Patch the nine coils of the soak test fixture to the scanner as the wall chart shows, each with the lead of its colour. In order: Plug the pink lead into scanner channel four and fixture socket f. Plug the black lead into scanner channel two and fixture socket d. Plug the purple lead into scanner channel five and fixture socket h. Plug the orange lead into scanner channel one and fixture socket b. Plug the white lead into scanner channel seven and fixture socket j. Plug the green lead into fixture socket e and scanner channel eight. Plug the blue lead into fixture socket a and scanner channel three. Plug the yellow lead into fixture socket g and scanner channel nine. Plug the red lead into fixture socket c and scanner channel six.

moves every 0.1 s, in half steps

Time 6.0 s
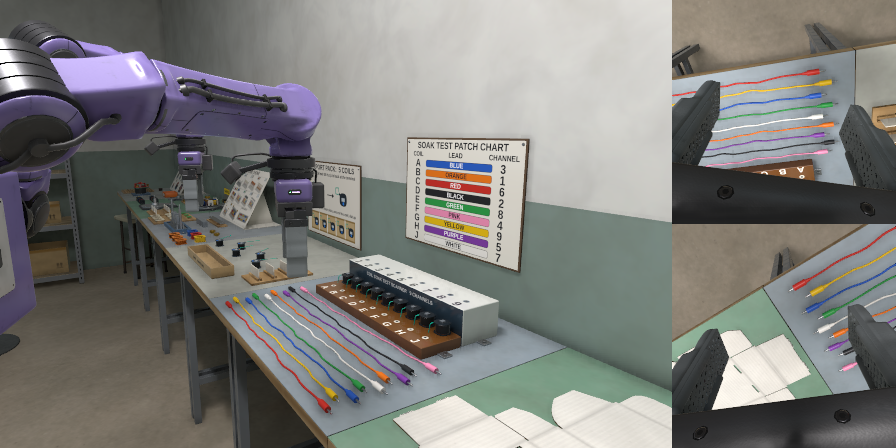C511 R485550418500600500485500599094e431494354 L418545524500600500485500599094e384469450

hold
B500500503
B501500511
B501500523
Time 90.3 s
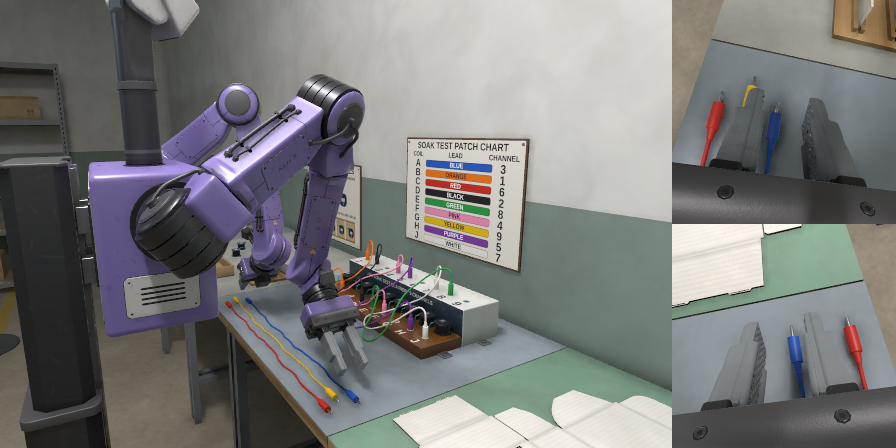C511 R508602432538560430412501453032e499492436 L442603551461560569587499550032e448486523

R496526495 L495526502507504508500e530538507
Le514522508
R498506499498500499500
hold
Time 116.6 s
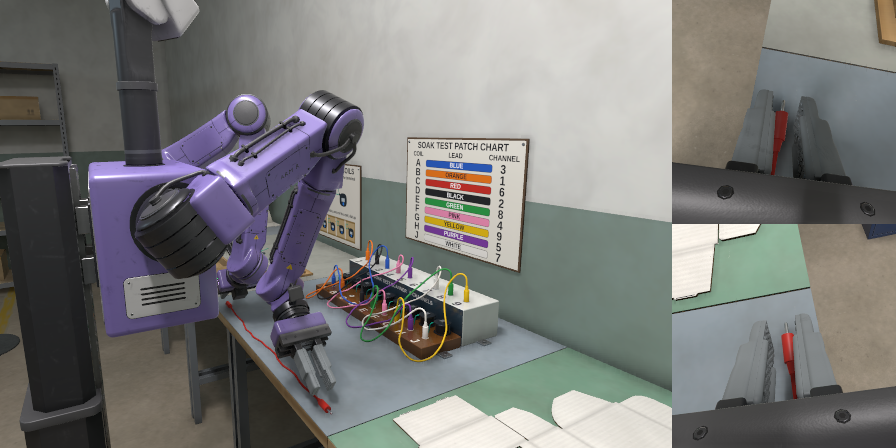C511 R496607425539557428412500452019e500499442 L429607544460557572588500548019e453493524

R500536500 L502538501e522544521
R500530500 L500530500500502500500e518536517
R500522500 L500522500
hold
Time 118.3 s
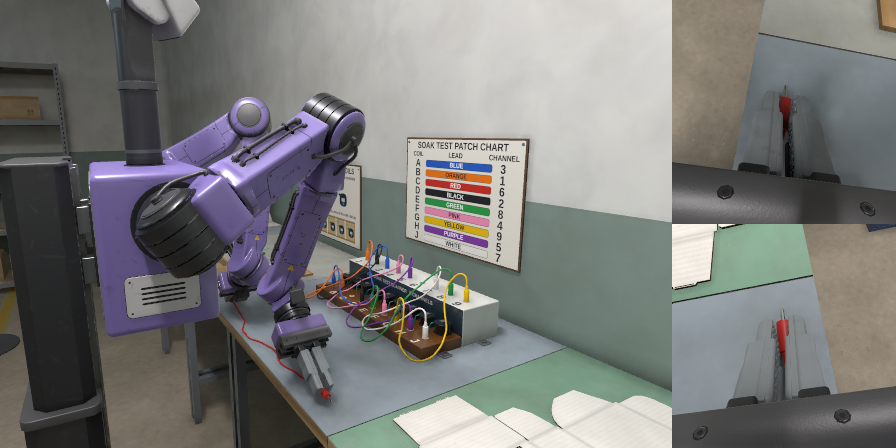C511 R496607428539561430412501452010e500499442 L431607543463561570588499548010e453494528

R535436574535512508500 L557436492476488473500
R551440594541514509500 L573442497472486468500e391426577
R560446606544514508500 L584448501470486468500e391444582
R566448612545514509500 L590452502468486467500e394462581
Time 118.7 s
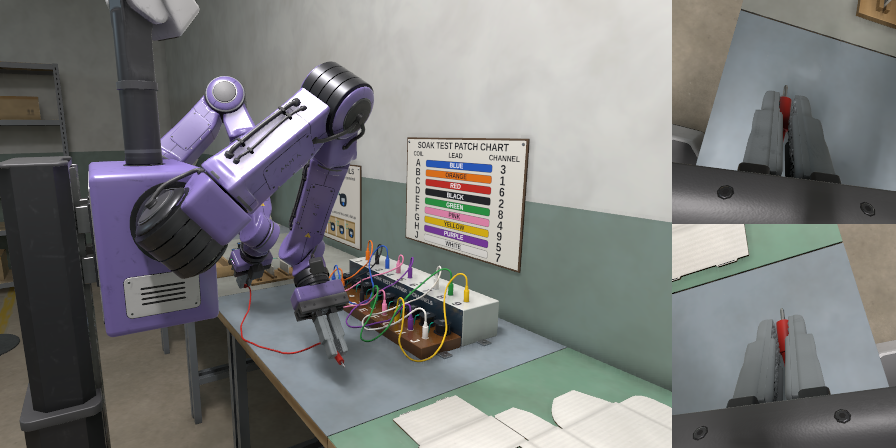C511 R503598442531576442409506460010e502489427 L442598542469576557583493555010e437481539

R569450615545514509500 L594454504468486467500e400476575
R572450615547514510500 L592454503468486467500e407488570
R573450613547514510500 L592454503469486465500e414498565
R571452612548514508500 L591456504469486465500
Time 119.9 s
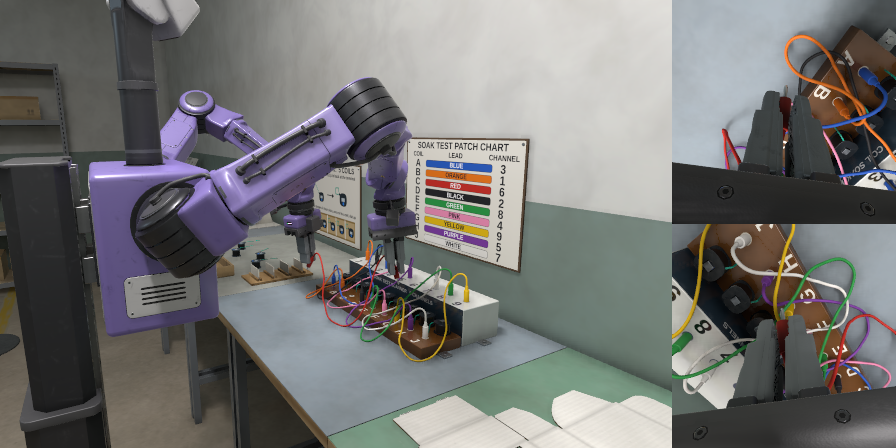C511 R535577492511599503401511488010e512497412 L484585544509599508563488577010e411487566

R569466611548514508500 L593500505467486464500e495554543
R568478613547514510500 L593506505466486466500e502554538
R568490613547514510500 L593512505466486466500e507556533
R566506609547514510500 L589520503466486466500e509560533
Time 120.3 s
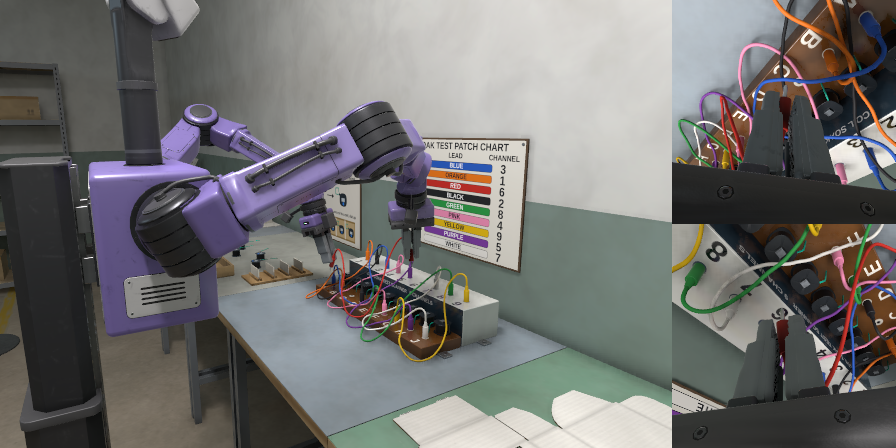C511 R547572511507595529400507499010e515504416 L500585544529595490554492584010e411495572

R562522603548514508500 L583526502467486464500e510562531
R552538583546514507500 L566538504469486465500e503564531
R537550561544514508500 L548548504472486468500e500562530
R522560535536512506500 L526558503477490476500
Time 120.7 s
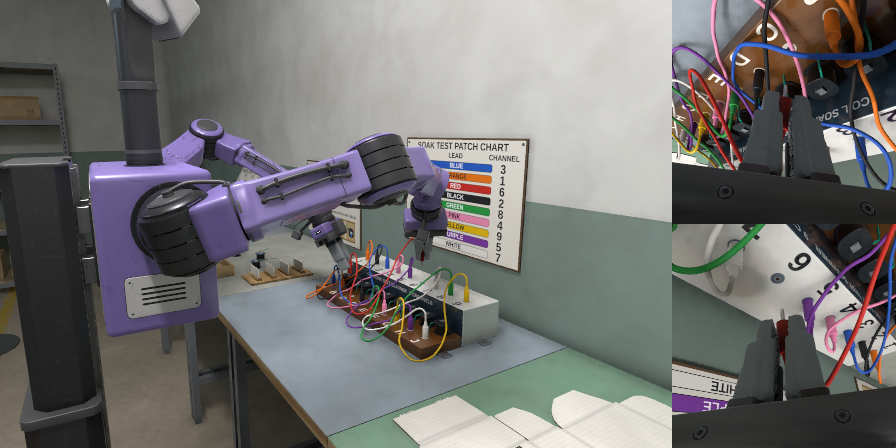C511 R555577523506586550400502508010e518514420 L510591545546586478546498589010e413505577

R509562516525508505500 L511562501483492481500
R502556505514504503500 L503554499
R498544499 L498542499
R498528499 L498526499
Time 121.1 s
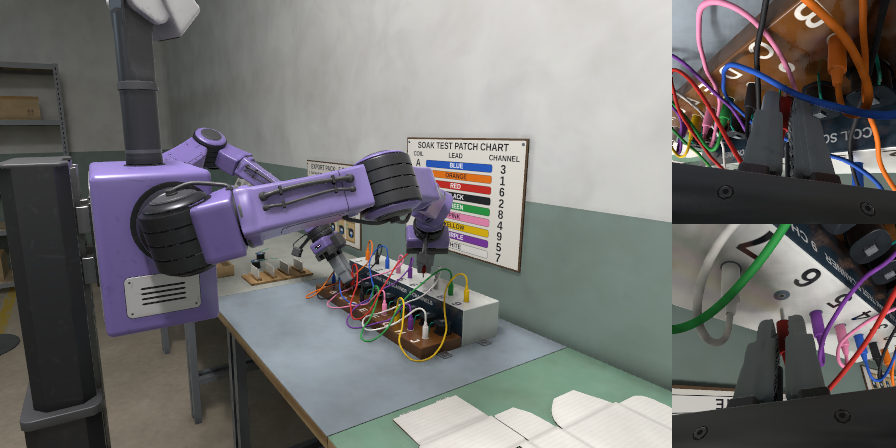C511 R556585524506582557401500511010e520520418 L511599545552581474544500590010e413511579

hold
hold
hold
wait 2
R497502501501500498500 L501504498
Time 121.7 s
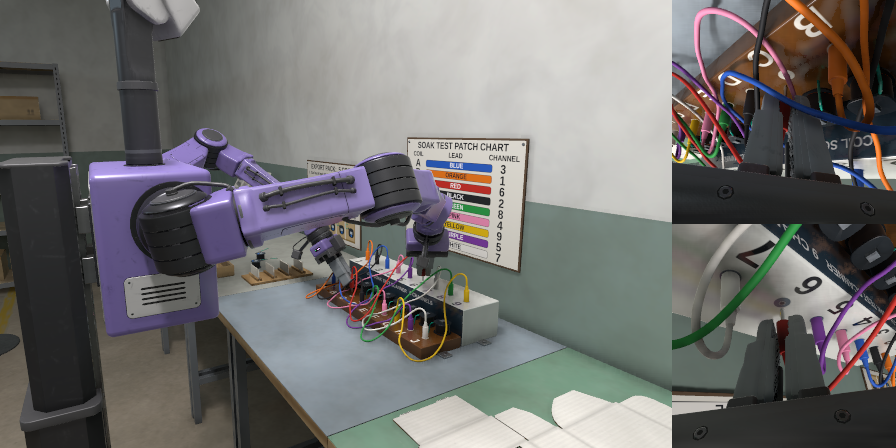C511 R556587524506582557401500511010e520521418 L511600545552581475544500590010e414511579

L501510498
R496506500503500499500 L499512497
R498508499 L498514499
R498514499 L500516500
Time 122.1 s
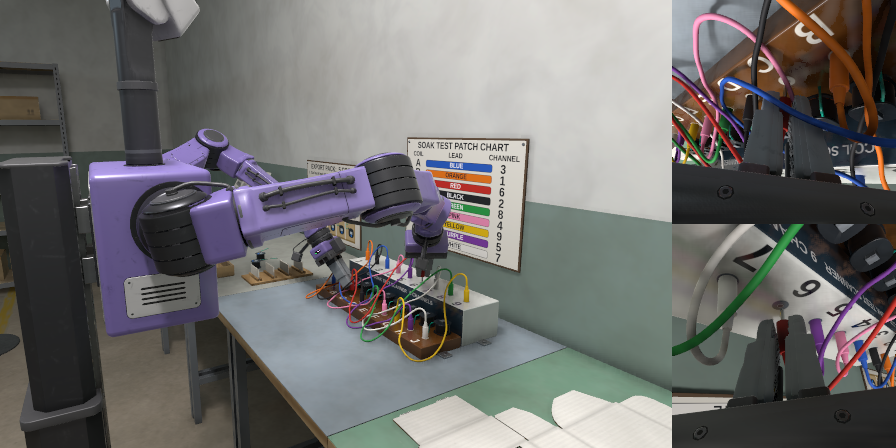C511 R556587524506581558401500511010e520521418 L511602545552581474544500590010e415512579

R500518500 L500518500
R500516500 L500516500
R500512500
hold
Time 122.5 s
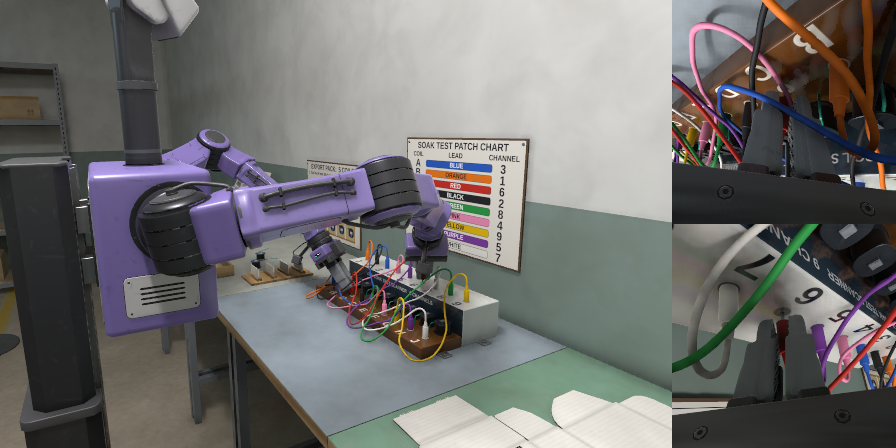C511 R556589524507581559401500511010e520522418 L511604545553581475544499590010e416512579

hold
R500518500 L500516500499500502500
R498530499 L500528500
R500542500 L500538500
R500544500 L500542500
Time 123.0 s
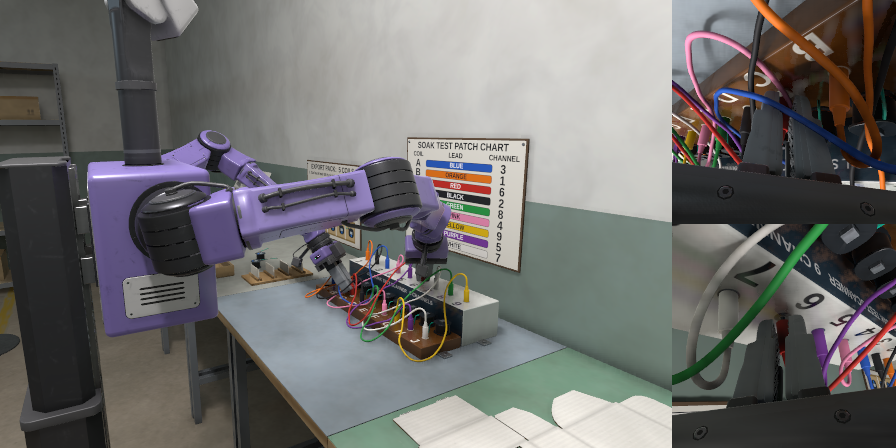C511 R556590524507580559401501511010e520523418 L511605545553581474544499590010e416513579

R500546500 L500542500
R500540500 L500532500
R500522500e501510507 L500520500
R500510500e499502502 L500508500
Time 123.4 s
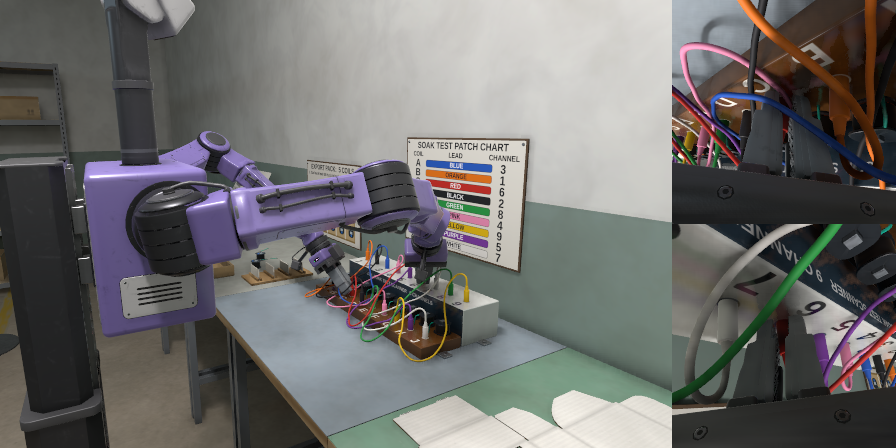C511 R556592524508579561401501511010e520524418 L511607545555579474543499590010e417514579

R500502500e499498502 L500502500
R498498499e500496504 L500496500
hold
R498496499
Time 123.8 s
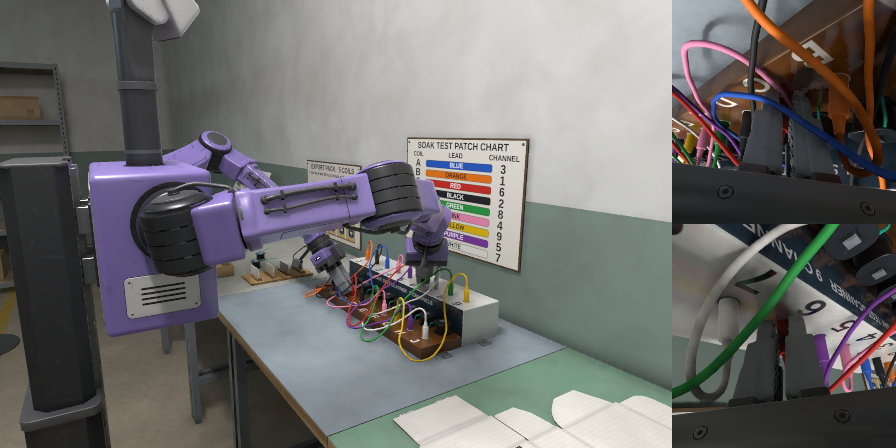C511 R556592524506581558401500511010e520524418 L511607545552581474544500590010e416513579

hold
hold
R498498499500500500514 L500496500500500500514
hold
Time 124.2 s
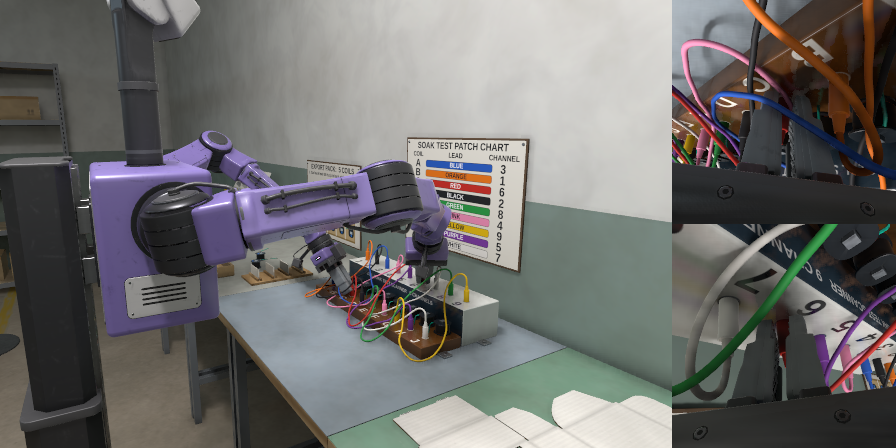C511 R556592524506581558401500511011e520524418 L511606545552582474544500590011e417513578

L498498499
hold
R500498500 L500500500
R499486497 L497488501
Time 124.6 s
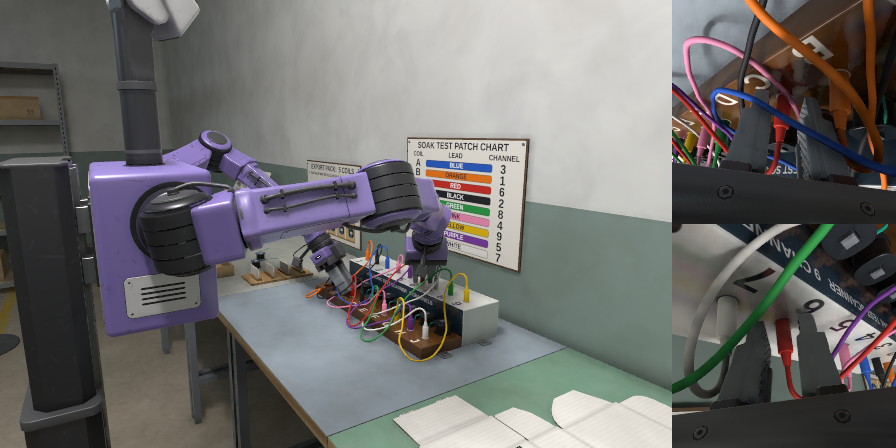C511 R556591524506581558401500511024e520524418 L511606545552581474544500590024e416513578

R498470492 L492472502
R494446483 L486444504e458488509
R487428470 L480420507
R470418454 L476402507
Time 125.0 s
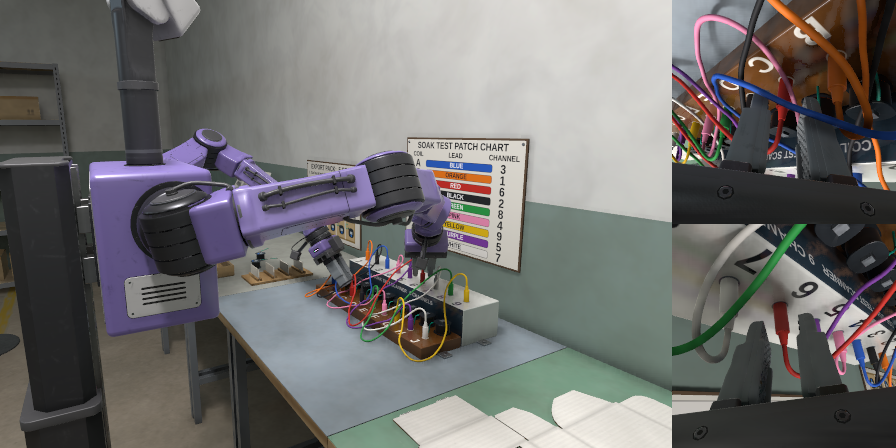C511 R555585522506581558401500511024e520519415 L510600546552581474544500590024e412511579

R451420439500500500540e493438421 L471394507500500500540
R434430425500500500540e488438406 L468394505500500500540
R423442416500500500540e482444399 L466396504500500500540
R415452410500500500530e477448396 L460402506500500500530
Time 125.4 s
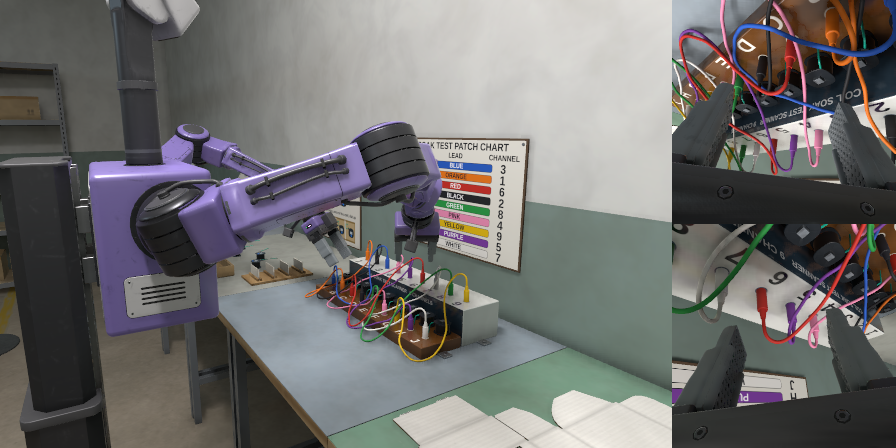C511 R547573512507581558401501511072e518510402 L505583547552581475544500590075e401508580

R411458408 L453408506
R408462406 L441418508
R408464406 L429430509
R409468409e461482401 L422440509
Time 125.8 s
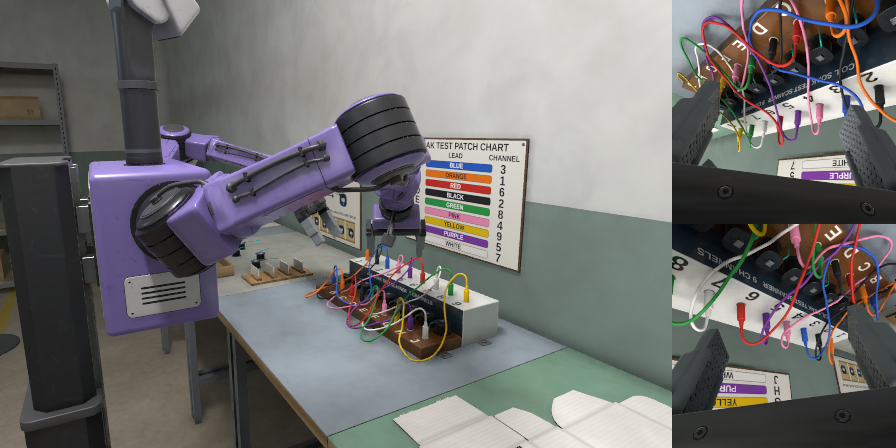C511 R533567498507581559401501511093e513502386 L497570548553581475544500590093e388508580

R415470414 L420450509e409572504
R431476430 L432460508e425576504
R449482447 L449472506e448570503
R470490468 L469484506
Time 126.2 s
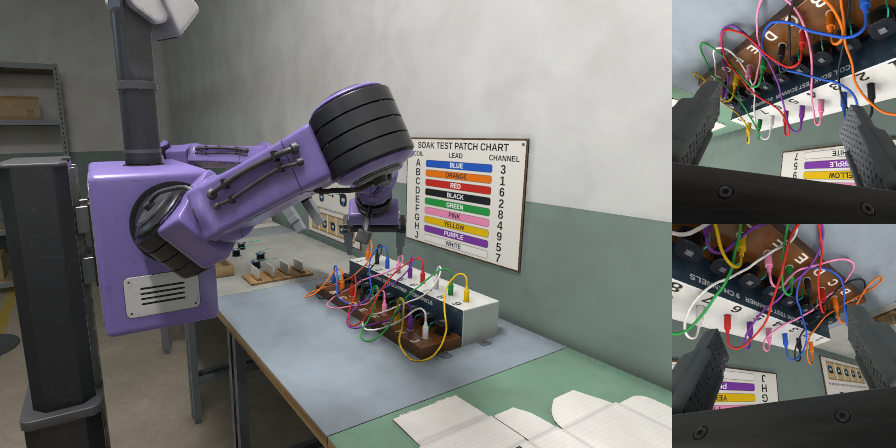C511 R521563486507581559401501511093e508502372 L486562549553581474544500590093e375519581

hold
hold
R498500499
hold
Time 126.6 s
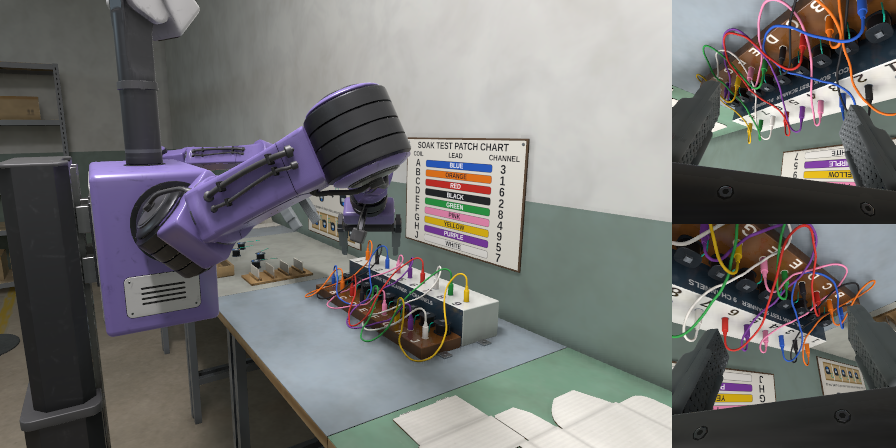C511 R520562484507581558401500511093e507502370 L484562550552581474544500590093e373522581

hold
hold
hold
hold
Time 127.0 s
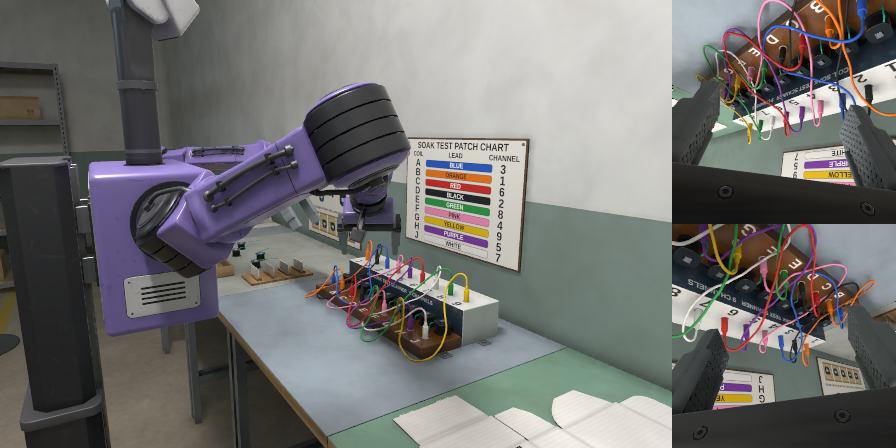C511 R520562484507581558401500511093e507502370 L484562550552581474544500590093e373522581

hold
hold
hold
hold
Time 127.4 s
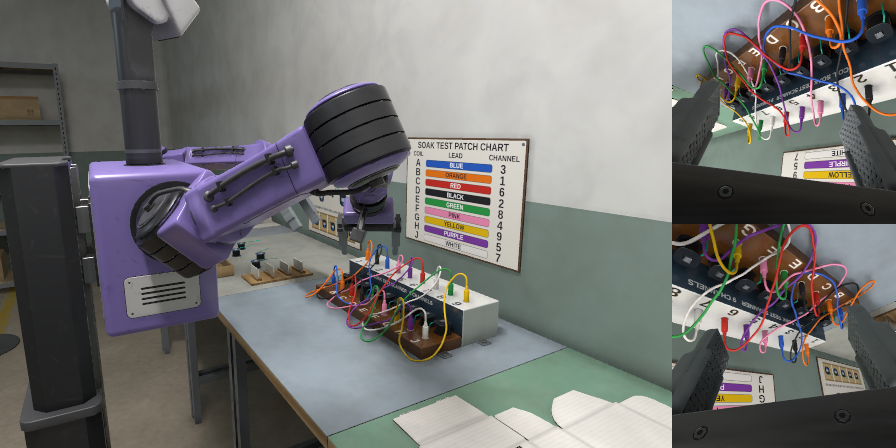C511 R520562484507581558401500511093e507502370 L484562550552581474544500590093e373522581

done
